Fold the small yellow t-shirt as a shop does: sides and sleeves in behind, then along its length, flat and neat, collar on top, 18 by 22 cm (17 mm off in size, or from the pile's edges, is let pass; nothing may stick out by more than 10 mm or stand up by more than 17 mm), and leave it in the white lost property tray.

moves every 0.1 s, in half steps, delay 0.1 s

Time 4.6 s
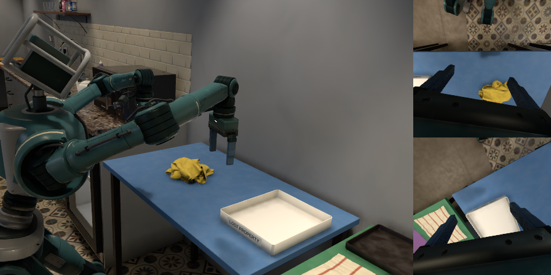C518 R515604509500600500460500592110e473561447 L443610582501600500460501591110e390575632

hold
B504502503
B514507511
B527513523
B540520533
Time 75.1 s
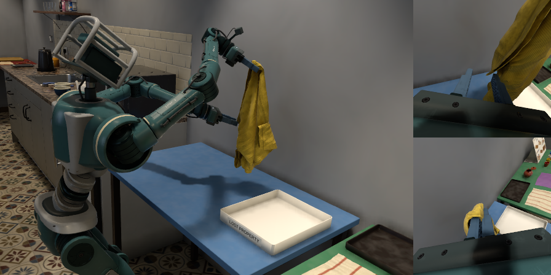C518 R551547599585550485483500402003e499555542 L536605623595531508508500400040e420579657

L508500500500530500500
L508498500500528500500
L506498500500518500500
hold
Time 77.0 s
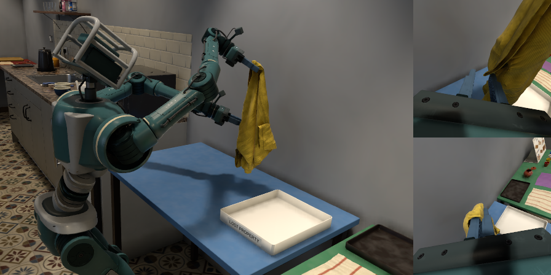C518 R551547599585550485482500402003e498555542 L545606622594531485484500401028e423575653

hold
hold
hold
hold
hold
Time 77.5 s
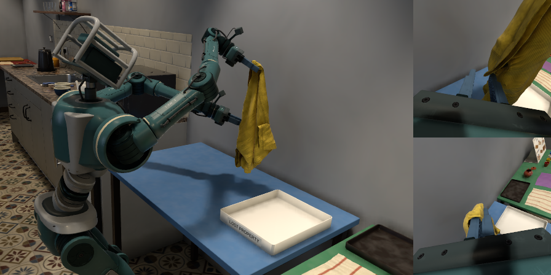C518 R551547599585550485483500402003e499555542 L545606622594531485484500401028e423575653

hold
L500498500513506499500
L501496501527510496497
L501494501533512493500
L501496499533510493500
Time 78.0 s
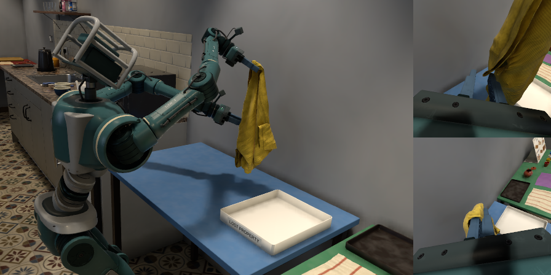C518 R551547599585550485482500402003e499555542 L545606622594531484480512403025e423573652

L501498501533510496500
L501496499534512495500
L503494500534512495500
L500496500531510495497
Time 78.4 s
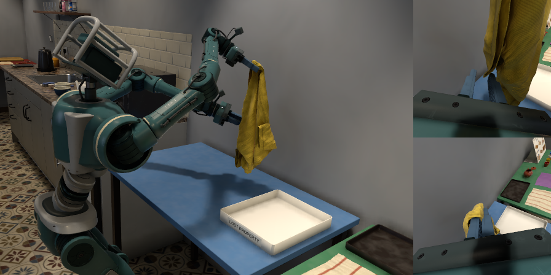C518 R551547599585550485482500402003e499555542 L546605622594531484473536410025e424570650

L501496501531510495500
L500496500534512495500
L501496499534512495500e501496496
L501496499530510496492
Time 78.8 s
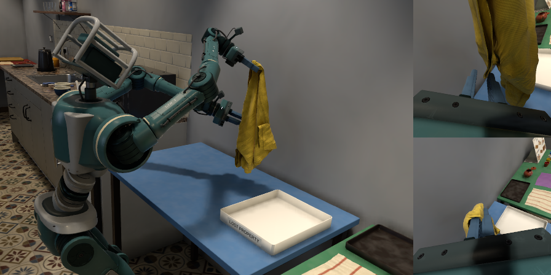C518 R551547599585550485482500402003e499555542 L546604622594531484468557424022e424568649

L500500497518506496500
L497502494507502499494
L497508494
L497506494500500500495
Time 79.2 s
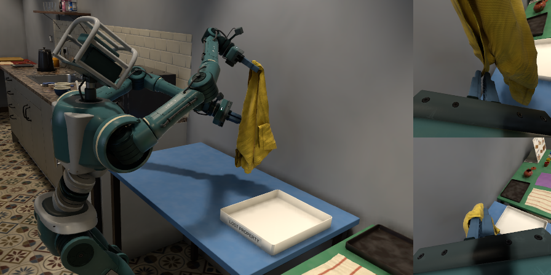C518 R551547599585550485483500402003e498555542 L546604621594531485467566432006e424568649

L497506494
L497504497
hold
hold
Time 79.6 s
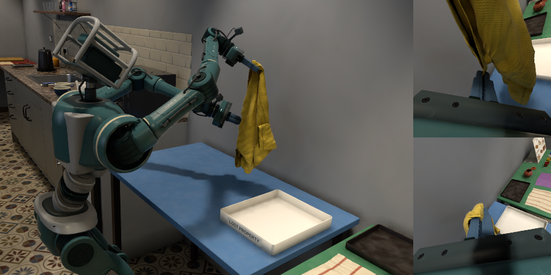C518 R551547599585550485483500402003e498555542 L545605620594531485467566432002e424569649

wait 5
Le500514508
Le498526516
L500502500e498534518
Le497534517
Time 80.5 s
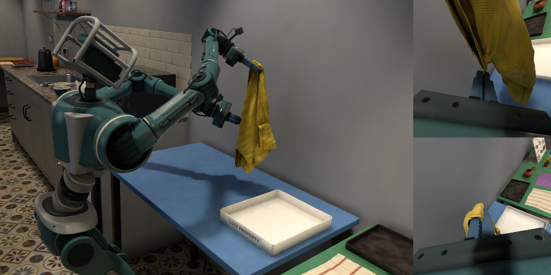C518 R551547599585550485483500402003e499555542 L545605620594531485467566432002e424572651

Le500542517
Le500548517
L500500500e498550516
Le503554511
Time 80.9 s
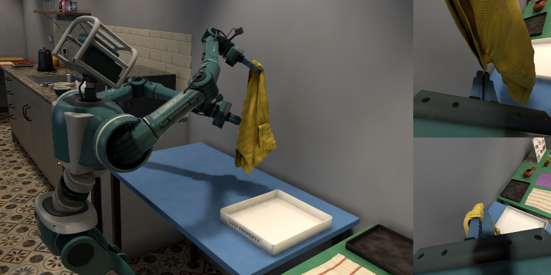C518 R551547599585550485483500402003e499555542 L545605620594531485467566432002e423580655

L500500497e501564510
Le503568506
Le504560501
R500498500500498500500 L499500501
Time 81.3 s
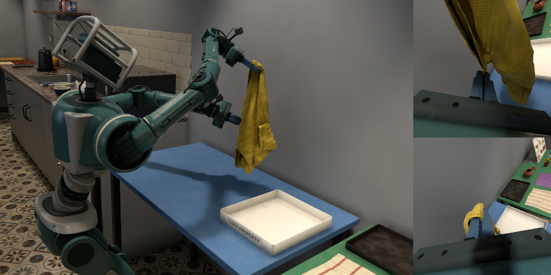C518 R551547599585550485482500402003e499555542 L545605620594531485467566432002e424593656

R499498499 L496498504501500501500
R497500497500494500500 L491496506
R496502499499492501500 L489494506503500503500
R494502500499490501500 L486492505501498504500
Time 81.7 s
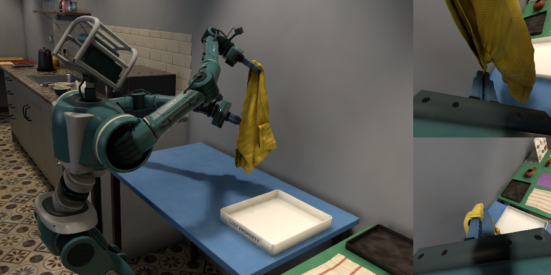C518 R551547599585550487485500401003e499555540 L544605621594532485467566432002e423596657

R493502498499488501500 L481490510503498506500
R493502498499486501500e512498472 L479486515506498506500
R490502498499482501500 L474484517506498506500
R489502497499480501500 L470484518507498507500
